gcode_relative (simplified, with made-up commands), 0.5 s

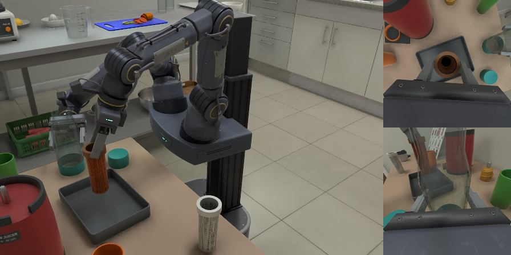R 555 182 105, 23 95 -21, 97 -24 0, 79. L 506 399 204, 39 -8 -92, -22 -98 0, 56. Base. Camera 629 1156 659, -41 -78 -48, -89 46 1

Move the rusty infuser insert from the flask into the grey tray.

T1 G91 G1 X0.0 Y0.0 Z0.0 A0.0 B0.0 C0.0 S68.9
T2 G91 G1 X-0.4 Y3.0 Z-10.2 A0.0 B-0.1 C0.2 S50.1
